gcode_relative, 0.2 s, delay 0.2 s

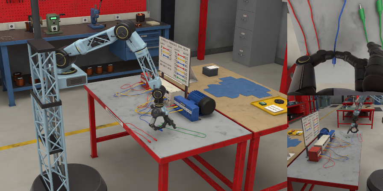R 545 -484 50, 3 0 -100, 100 -1 3, 0, tips 0 -13 158, 30 103 172, 0 7 160, -30 106 171. Camera -655 -2411 1222, 45 81 -38, 87 -49 0

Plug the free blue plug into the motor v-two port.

G91 G1 X10.2 Y45.8 Z14.4 A0.8 B-2.7 C12.3 S0.0
M100 (thumb) 0.0 1.1 0.0
M100 (index) 0.0 -1.4 -0.1
M100 (middle) 0.0 -1.0 -1.0
M100 (ring) 0.0 -2.2 0.6
